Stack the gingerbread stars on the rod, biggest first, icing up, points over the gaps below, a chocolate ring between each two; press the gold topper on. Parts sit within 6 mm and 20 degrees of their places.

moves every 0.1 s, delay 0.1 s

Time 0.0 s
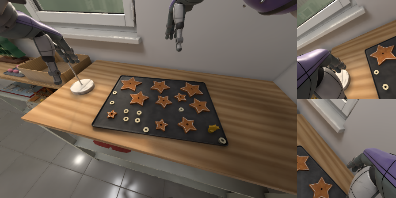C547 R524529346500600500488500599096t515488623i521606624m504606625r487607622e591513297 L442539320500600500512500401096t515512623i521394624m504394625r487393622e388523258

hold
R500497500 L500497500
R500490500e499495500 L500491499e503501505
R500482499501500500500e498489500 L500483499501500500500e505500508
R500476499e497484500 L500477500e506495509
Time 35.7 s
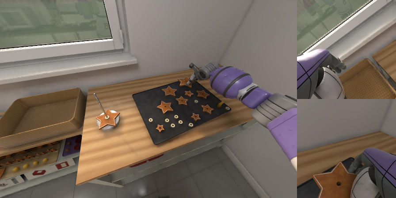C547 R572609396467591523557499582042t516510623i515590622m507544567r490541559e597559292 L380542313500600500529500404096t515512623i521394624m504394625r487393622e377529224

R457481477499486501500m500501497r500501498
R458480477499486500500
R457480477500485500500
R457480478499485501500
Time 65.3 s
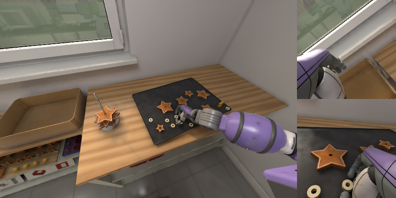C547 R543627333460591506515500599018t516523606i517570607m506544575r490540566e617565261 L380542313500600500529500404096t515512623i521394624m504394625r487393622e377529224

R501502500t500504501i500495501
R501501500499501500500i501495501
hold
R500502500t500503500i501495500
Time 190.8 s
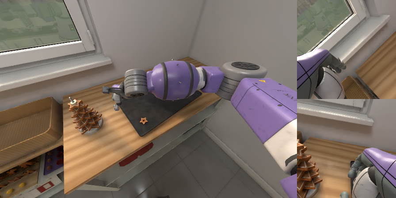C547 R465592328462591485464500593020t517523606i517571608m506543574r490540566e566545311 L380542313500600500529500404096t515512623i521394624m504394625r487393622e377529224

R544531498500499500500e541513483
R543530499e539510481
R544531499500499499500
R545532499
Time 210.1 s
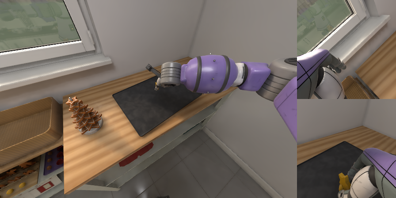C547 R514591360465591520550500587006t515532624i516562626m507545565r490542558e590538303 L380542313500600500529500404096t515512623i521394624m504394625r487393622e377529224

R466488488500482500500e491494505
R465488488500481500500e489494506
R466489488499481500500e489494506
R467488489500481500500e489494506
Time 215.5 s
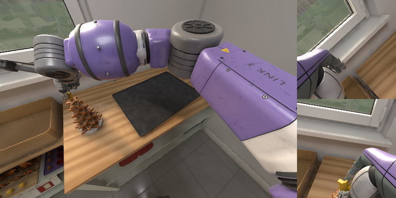C547 R423568323461591488469499595008t515531624i515565625m506543573r490540566e526523309 L380542313500600500529500404096t515512623i521394624m504394625r487393622e377529224

R500501500t500504500i500496500
Rt500504500i500494500
Rt500504500
Rt500504500i501495500
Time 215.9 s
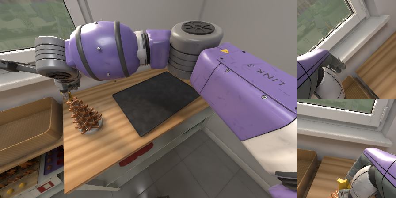C547 R423569323461591488469499595002t515535624i515561626m506543574r490540566e526523309 L380542313500600500529500404096t515512623i521394624m504394625r487393622e377529224

Rt500501500i501494500
R500501500t500501499i500498499
R500503500t501510496i502490496m500500499r500500498
R500506500t502522491i503481491m500500497r500500497
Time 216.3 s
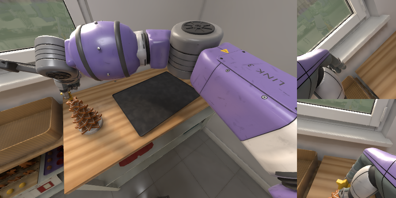C547 R423569323461591488469499595000t515535625i516556626m506543574r490540566e526523309 L380542313500600500529500404096t515512623i521394624m504394625r487393622e377529224

R500508500t504531486i506472485
R500510500m500500497r500500497e499511501
R500512500499500499500m500500497r500500497e499515501
R500514500t503528487i506472485m500500497e499514501
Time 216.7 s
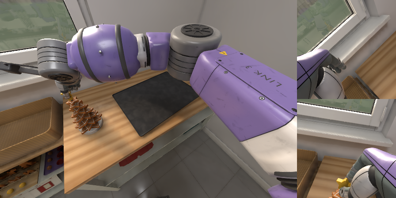C547 R423570324460591488469499595000t516538624i516556625m506544571r490540563e526525309 L380542313500600500529500404096t515512623i521394624m504394625r487393622e377529225

R500515500m500500497r500500497e497511500
R500517500
Rm500500497r500501497
hold
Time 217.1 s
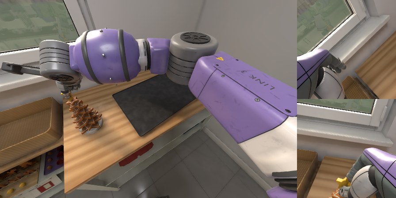C547 R423570324460591488469499595000t517538624i516556625m506544568r490540560e526528310 L380542313500600500529500404096t515512623i521394624m504394625r487393622e377529225

R499512500
R499507499m500500497r500501498
R500503499
R500499500
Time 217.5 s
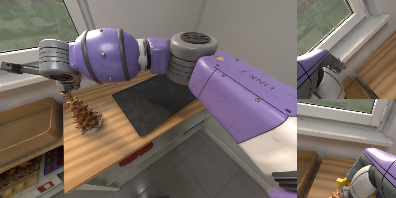C547 R423570324460591488469499595000t516539624i516556625m506544566r490541558e526527310 L380542313500600500529500404096t515512623i521394624m504394625r487393622e377529224

R500498500m500501498r500501499
hold
Rt502521491i504478490
Rt502520492i504480491
hold
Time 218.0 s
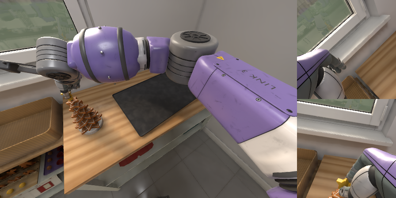C547 R423570323461591487469500595000t516538624i516556625m507545562r490543556e526527309 L380542313500600500529500404096t515512623i521394624m504394625r487393622e377529224

hold
R500498500
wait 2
Rt502516494i503484494
R500497500t502512496i502488496
R500496500t502509497i502491497
R500495500t502508498i501492497
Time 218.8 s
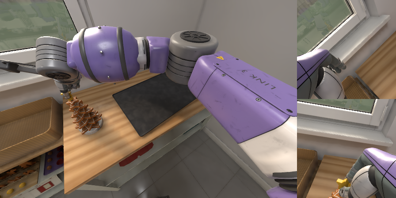C547 R423569323461591487469500595000t515538624i516556625m507545562r490543556e526527309 L380542313500600500529500404096t515512623i521394624m504394625r487393622e377529224

R501495500t502507498i501494498m500500501
R501495500t502506498i501495498r500500501
Rt502505498i501496498m500500502
Rm500499502r500499502
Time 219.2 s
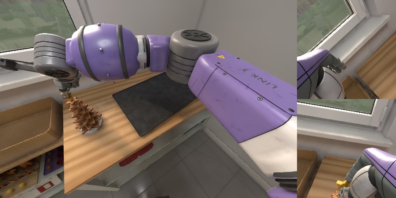C547 R423568323461591487469500595000t516537624i516556626m507545563r490543556e526526309 L380542313500600500529500404096t515512623i521394624m504394625r487393622e377529224

Ri500496499m500499503r500499502
Rt500504499r500499502
Rt500503499i500497499
R500499500t500501500i500499500m500500499r500500499
R501497500t500499500i500500499
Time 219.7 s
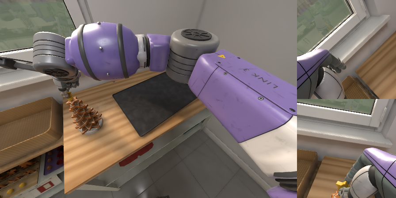C547 R423568323461591487469500595000t516537624i516557625m507544566r490542559e526526309 L380542313500600500529500404096t515512623i521394624m504394625r487393622e377529224

R506493501t500499500i500501500
R512490504t500498500i500502500
R518489508t500497500i500503500
R522489512500498500500t500494500i500506500m500500501r500500501e523493506
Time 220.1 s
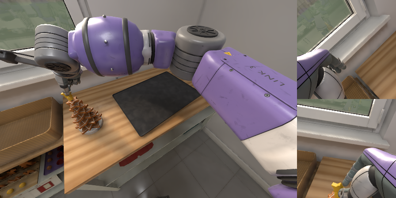C547 R427564325461591487469500595001t516535624i516558625m507544565r490542557e528525310 L380542313500600500529500404096t515512623i521394624m504394625r487393622e377529224

R527492518500495500500t499489500i499512500m500501503r500499505e530497507
R532497524500492500500t499485500i499516500m500500504e535502507
R534500528500490500500t499482500i499519500r500499506
R535503529500490500500t500481500i500519500r500499504
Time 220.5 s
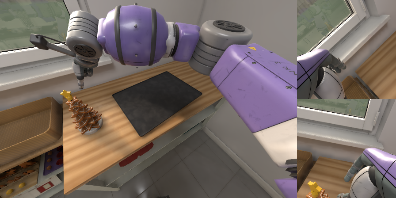C547 R439561333462591484460500592020t515522624i515572625m507544568r490541562e541523312 L380542313500600500529500404096t515512623i521394624m504394625r487393622e377529224

R528503524500492500500t500485500i500514500m500500505r500500503
R522502519500494500500r500500502
R511501510500496500500i500503500
Rt500498500m499500502
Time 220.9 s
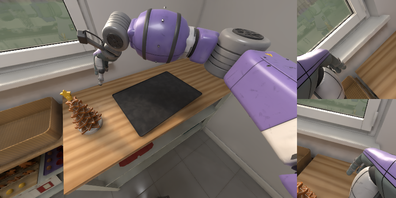C547 R451562342464591480451499587045t515505624i515588625m507544573r490540565e553527313 L380542313500600500529500404096t515512623i521394624m504394625r487393622e377529224

hold
hold
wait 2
R500501499
hold
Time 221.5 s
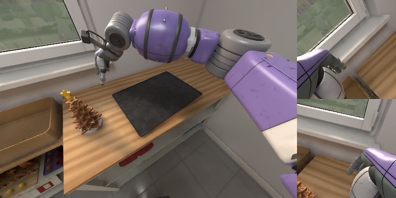C547 R451562343464591480450499586047t515504624i515589625m506544574r490540566e554527313 L380542313500600500529500404096t515512623i521394624m504394625r487393622e377529224

R500501500
hold
hold
hold
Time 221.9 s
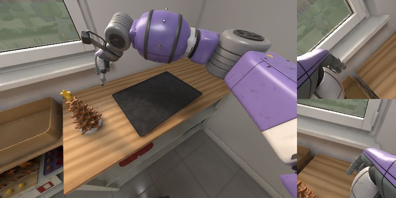C547 R451562343464591480450499586047t515504624i515589625m506544574r490540566e554527313 L380542313500600500529500404096t515512623i521394624m504394625r487393622e377529224

hold
hold
hold
hold
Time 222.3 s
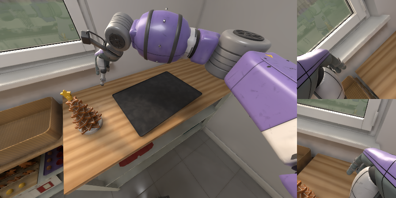C547 R451562343464591480450499586047t515504624i515589625m506544574r490540566e554527313 L380542313500600500529500404096t515512623i521394624m504394625r487393622e377529224

done
